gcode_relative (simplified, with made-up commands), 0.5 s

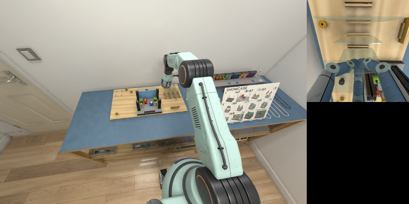R 661 8 134, 0 0 -100, -87 49 0, 0, tips 0 -7 146, 6 2 145, -8 5 147. Base. Head -7 53. Camera 42 200 764, 60 -8 -80, -13 -99 0

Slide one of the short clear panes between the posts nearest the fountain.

G91 G1 X-0.1 Y0.0 Z16.0 A0.0 B0.0 C0.0 S7.7
